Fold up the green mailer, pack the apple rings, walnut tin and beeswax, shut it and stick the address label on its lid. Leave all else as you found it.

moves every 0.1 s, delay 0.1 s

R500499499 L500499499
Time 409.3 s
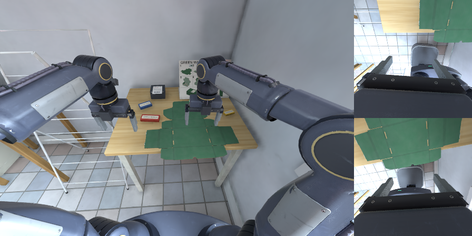C544 R524599343500600500600500496110e558538273 L443595332500600500600500496110e420538257

B500495506
B501483519
R502500499 B502471532
B503468535
B502477525
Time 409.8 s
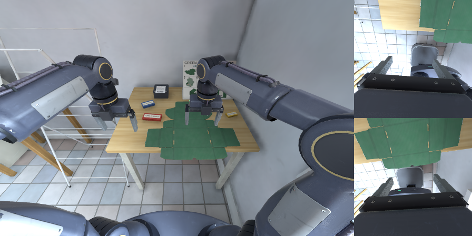C544 R524599343500600500600500496110e557538272 L444595332500600500600500496110e419538258

hold
hold
hold
hold
hold
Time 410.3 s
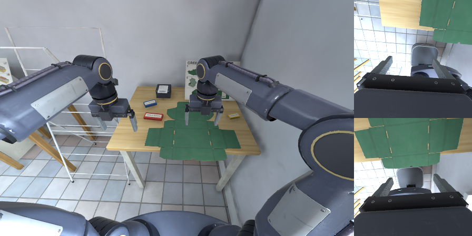C544 R524599343500600500600500496110e558538273 L443595332500600500600500496110e421538257

hold
hold
hold
R500503499e500504500 L500503499e500504500
R500511499e500512500 L500511499e500511500
R501520499e500519501 L500519499e500519500
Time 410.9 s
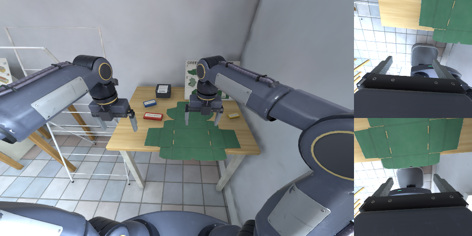C544 R524599343500600500600500496110e558537273 L443595332500600500600500496110e420538257

R501525499e500522501 L501525499e500522500
R500525499e500522500 L501525499e500522500
R500523499e500522500 L501523499e500522500
R500522499e500522500 L500522499e500522500
R500521499e500522500 L500521499e500522500
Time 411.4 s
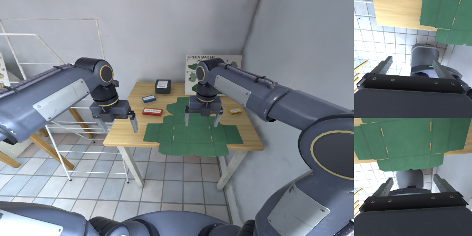C544 R524601343500600500600500496110e558537273 L444596332500600500600500496110e420537257

R500519499e500522500 L500519499e500522500
R501514499e500521500 L501513499e500521501
Re500513500 L500506499e500513501
L500501499
hold
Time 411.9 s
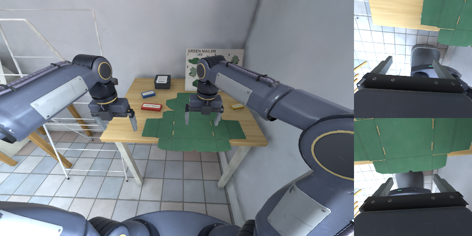C544 R524599343500600500600500496110e558538273 L443594332500600500600500496110e420538257

hold
hold
R507503507502500500491 L505504509502500500491
R515507515504500500475 L510508520504500500475
R525511524507500500500 L515512532507500500500
R531513531509500500460 L518515541509500500460
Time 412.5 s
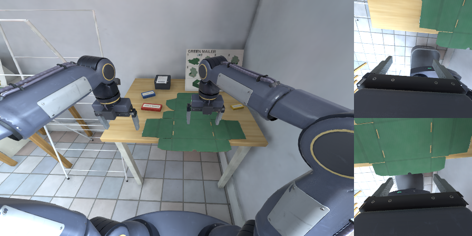C544 R527600347500600502600500496110e559538274 L445596336500600502600500496110e421538260

R535513535510500500460 L520517546510500500460
R535514536510500499460 L521518547510500499460
R534514535510500499471 L520516546510500499468
R535514536510500499469 L521516546511500500466
R535513536510500500500 L521517547511500500500
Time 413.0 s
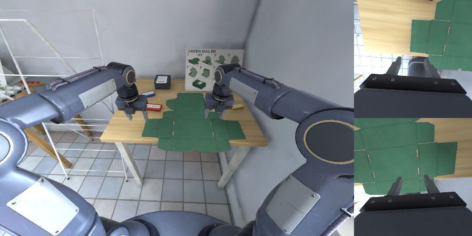C544 R543608364501598519600500496052e562540278 L455605359501598518600500496054e426540276

R535513535510500500480 L521517547511500499478
R534513535510500500500 L520516546510500499500
R535514536511500499479 L520516547511499500479
R533515534511500499500 L519518545511499500500
R529518530510500500500 L517520540510500499500
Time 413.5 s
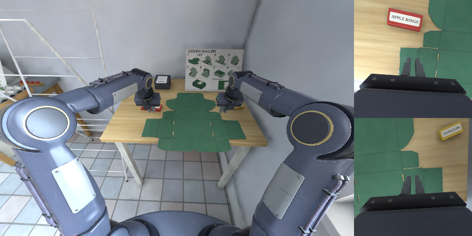C544 R562615383501594535600500496004e565544286 L466614383501594535600500496004e434545292

R520524521507500500500 L512526528507500499500
R510529510 L506530515504500500500
R502528502 L502529505
R500522499 L500523501
R500513498 L499514499
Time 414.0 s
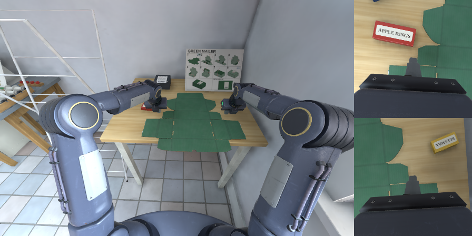C544 R571628393502590544600500496000e568549293 L472628396501590544600500496000e439551302

R500504499 L499504499
hold
R499499499
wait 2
R499498499
L500498499
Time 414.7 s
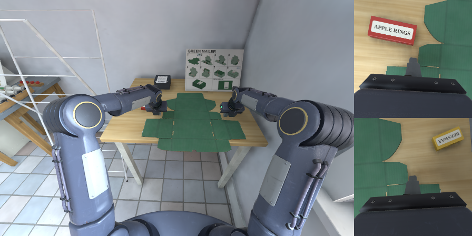C544 R571632392502590544600500496000e568550294 L471632396501590544600500496000e440551303

R499498499
hold
hold
R500499499
R500502499 L499502499
R500506499 L499506498
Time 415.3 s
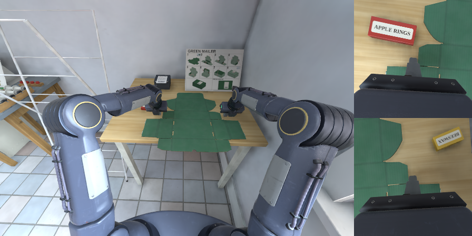C544 R571631392502590544600500496000e568549293 L471631396501590544600500496000e440551303

R500510498 L500510498
R500511498 L500511499
R499508497 L502509497
R496504495 L504505495
R493501486 L503501486
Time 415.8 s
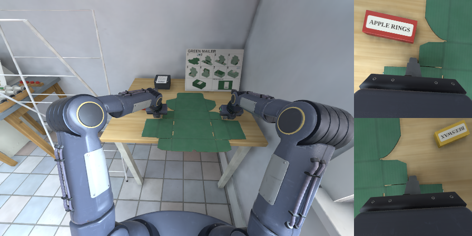C544 R570636392502590544600500496000e568550295 L472636395501590544600500496000e440552304

R492499475 L499500475
R493499471 L495500471
R494500476 L495500476
R497500486 L497500486
R498500494 L498500494
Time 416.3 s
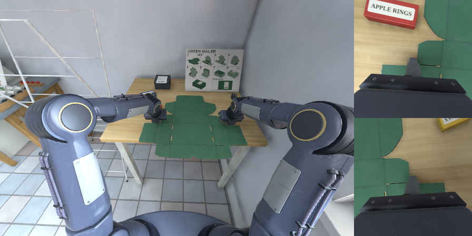C544 R567636381502590544600500496000e568546287 L471636385501589545600500496000e439547298

L499500498
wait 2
R502491501 L498491501
R503483501499499499510 L497483503500502500500
R498480491499494494500 L502482500500511502500
R488484478498487489523 L508490494499521505500
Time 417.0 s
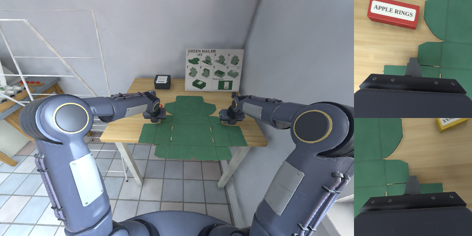C544 R568633381502590544600499496000e568545285 L470633385502590544600500495000e437547296

R480485467497482485500 L513494489499527506500
R477487461497480483523 L516497486499529507500
R476488459496479482500 L516498485499529507500
R476489459496479481513 L517498485498529507500
R475488459496479481500 L516497485498530507500
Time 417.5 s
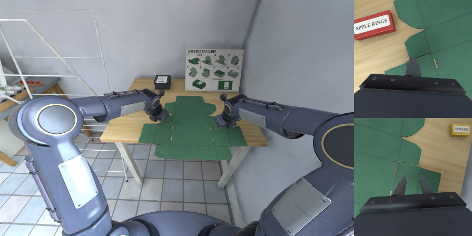C544 R558626365513590541593475527036e566539272 L477630380511591539587510452000e432547295

R475488459496479481514 L517498485499530507500
R475490460496479482500 L517498485499530507500
R475492461497478482505 L517498484498530507500
R475496463499478485500 L516497484498530507500
R476501467502477488500 L515498485499529506500
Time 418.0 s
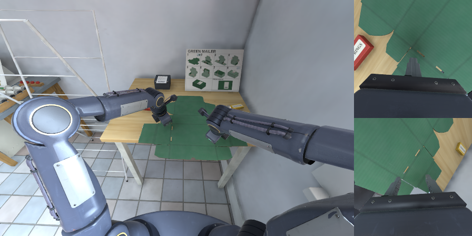C544 R545621344526586544562450561068e568536259 L485629373518594528548517414000e430549297

R475506470506475492500 L515499486499529506500
R474509472508474495500 L514501486499528506500
R474511473509474497500 L510507489499520505500
R474512474509475497500 L506514493499512503500
R478512478507478498500 L504515496
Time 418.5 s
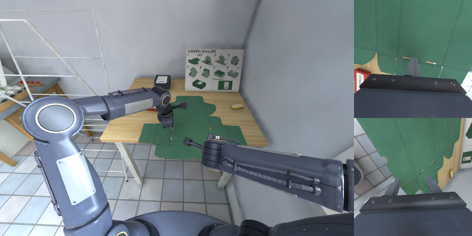C544 R532624329514577563523436573068e574537250 L492630366518597517500518402000e430551301

R483509483505483498500 L501513498
R490505489503490499500 L500511499
L499509500
L500506500
L500506500500500500500
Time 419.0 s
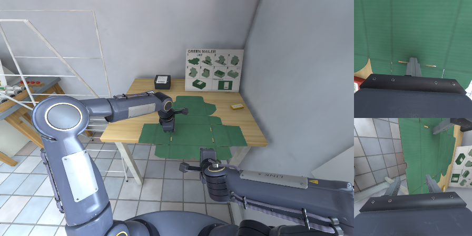C544 R525628322500570571502429570068e577538248 L493636365518597516496517402000e431553303

hold
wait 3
R500500501
hold
hold
hold
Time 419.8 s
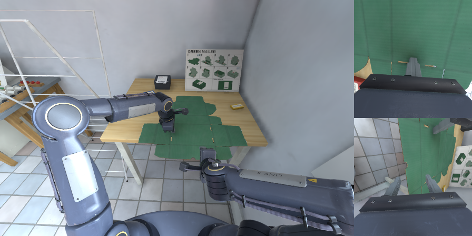C544 R525628322500571571503429571068e576538248 L493636365518597516495517402000e431553303

R501506508
R501514518
R501520524
R501523526
R501522523
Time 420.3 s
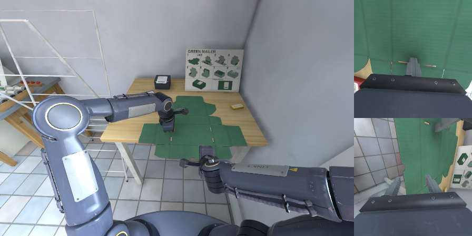C544 R525633329500571571503429571068e570536255 L493636365518597516495517402000e431553303

R501518519
R500506512e488500511
R500495507
R500487503
R501485502
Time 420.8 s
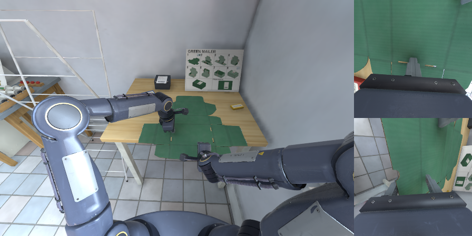C544 R526639337500571571503429571068e561536264 L493636365518597516495517402000e431553303

R500485503
R500487503500500500483
R499491502
R499495500501501500466
R500497499
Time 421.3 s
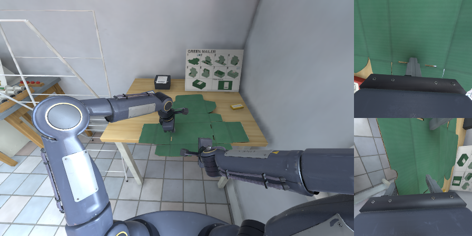C544 R526633338500571570502430571068e565536259 L493636365518597517496518402000e431553303

R500497499500500501460
R499497499500500501470
R499497499500500500467
R499498498 L499506497
R500498496 L499504498
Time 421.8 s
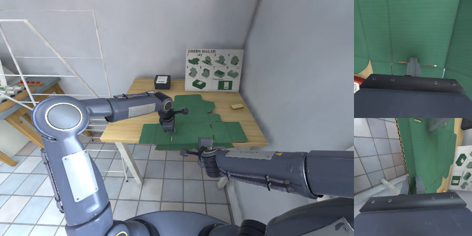C544 R526632338499570571503429570007e566536258 L494636365518597517495518402000e431553303

L498494499
R501499497498501500500 L496483500500500500520
R502500500493501500500 L489473504500500497500
R502500502487500500500 L481469507500501494540
R501499504483500500500 L473469511500501491538
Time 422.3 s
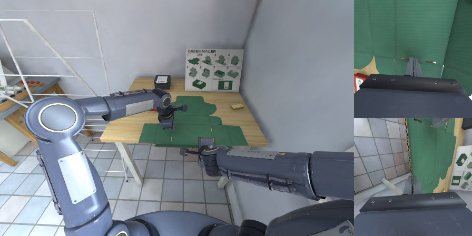C544 R526631337500572569503431572003e567536257 L491630366520597516495517402008e429551301

R500499504482501501500 L469470513500502490540
R500500504481501501500 L470476515499502489535
R500499503481500501500 L473482516497501488535e479512504
R500499503481500501500 L479492515488500487500
R499499502481500501500 L484499514480499485521
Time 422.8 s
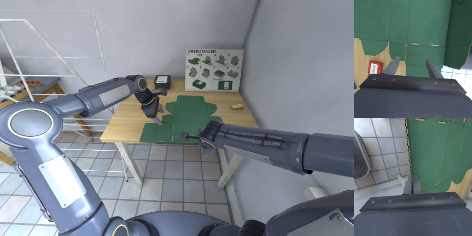C544 R526631340499590544504456590003e567536261 L477617373537592514496516401080e418553297

R500500503480500501500 L488506514475499483500
R500500503481500500500 L490509514475499483510
R500500503481500500500 L492510513478499485500
R500500503482500501500 L495507510483499489500
R501501501483500501500 L497504505490499493500
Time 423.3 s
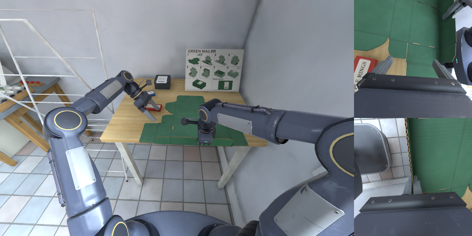C544 R526630342497599512504488599003e564539273 L470619381561577481497478403110e416573315

R501502499485500501500
R500505494491500500500
R500509491
R500514491
R501516496 L501500500
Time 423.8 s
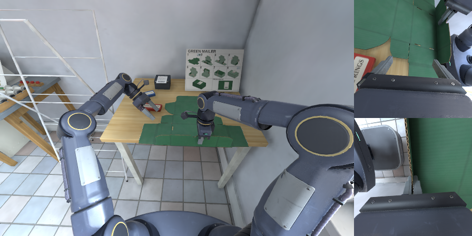C544 R526630341496600492504508600003e561541281 L469620382566571475496470405110e417578320

R502512498
hold
hold
hold
hold
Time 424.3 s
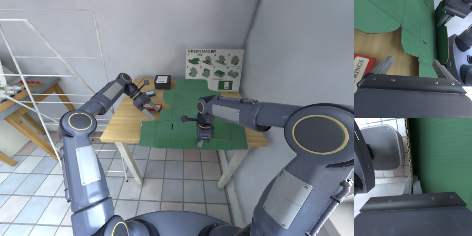C544 R526634341496600492504509600003e561542283 L470620382566571475496470405110e417579320

hold
L501499499
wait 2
L511500498
L521501497
L528501497
L529501497500500500486
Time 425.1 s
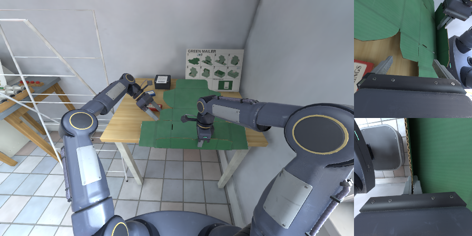C544 R526634341496600491504509600003e561542283 L475621382566571475496470405110e418578320

L522501496
L512499494500500500462
L505497493
L502497492500500500460
L501498492500500500460
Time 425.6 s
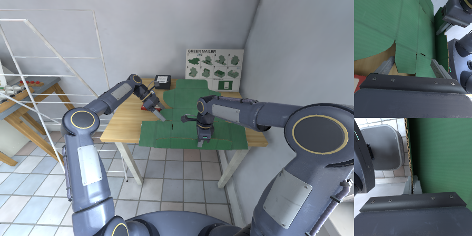C544 R526634341496600491504509600003e561542283 L483621379566571474496469405093e420576320

L501498492500500500460
L501498492500501500460
L501498494500501500460
L501498496500500500460
L500499497500500500490
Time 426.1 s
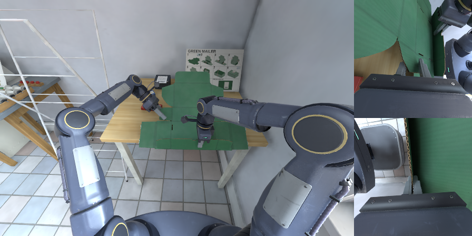C544 R526635340496600491504509600003e561542283 L483620376566570474496469405023e419574318

L500500499501500501492
L500501500501500501495
hold
L500501499
R500499499502500499500 L500503498503495502500
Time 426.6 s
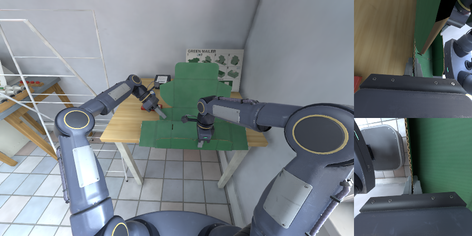C544 R526634340496600491504509600003e561542283 L483620376566570474496468405003e418574318

R500498498505500499500 L501505498506490503500
R500498497508500499500 L501506497507486504500
R500498497508500499500 L502507497507485504500
R500497497508500499500 L502508497507485504500
R500497498509500500500 L502509498508484504500
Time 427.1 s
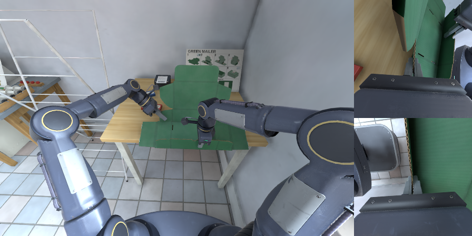C544 R526633339496600501504499600003e562540278 L483623376565576494518477404003e414566310

R500497499509500499500 L502509499508484503500
R500497501509500499500 L502509499507484503500
R500497502509500499500 L503509501507484502500
R500498503509500499500 L503509501507484502500
R500498502510500499500 L503510500507484502500
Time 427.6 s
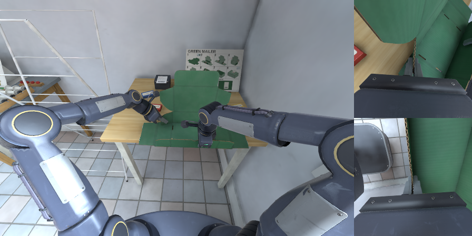C544 R526631340497599516504484599003e564538271 L484628375559577522546490412003e413556299

R501499502509500499500 L503510499507485501500
R501499502508500499500 L503510500507486501500
R500500502506500500500 L503508500506487501500
R500500500
L500503499501497501500
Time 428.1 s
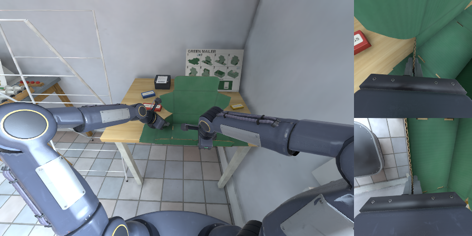C544 R526630341498596529504471596003e566537267 L485632376550574545567500426002e418550293

hold
hold
L499508500497500501505
L499513500496500501500
L500516500496500502500
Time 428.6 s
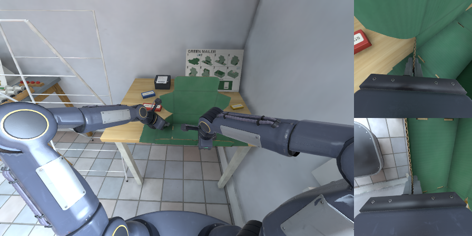C544 R526630341498596529504471596003e566537267 L486632376550574545567499426002e419549293

L500519500496500503500
L500521500495499503505
L500518500496499503505
L500515500498500503500
L500518499498500503500
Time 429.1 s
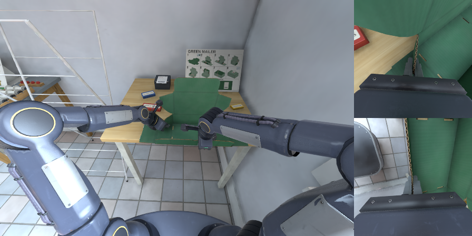C544 R526630341498596530504471595003e566537267 L485635376547576544568501426004e421550295

hold
hold
R500500500500499500537
hold
hold
R500500500499500500500
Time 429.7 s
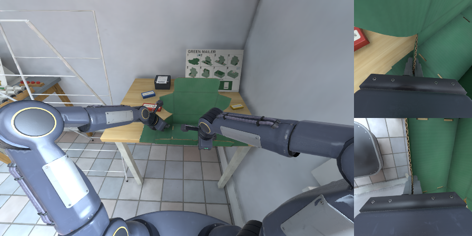C544 R526630341498595530504470595008e566537267 L485635376547577544568502426003e421550295

hold
R500500501
hold
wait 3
R501499501500500501520
R505495502499498506500
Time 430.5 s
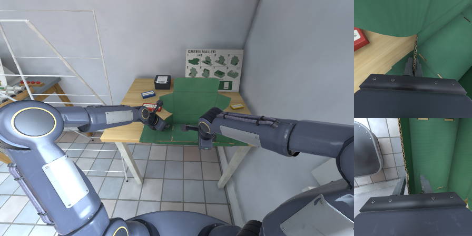C544 R526630341498596529504471596040e566537267 L485635376547577544568502426003e421550295

R510491503499497511540
R518489503500498514534
R525492502500500515540
R537496502500502515529
R546500502499504514520
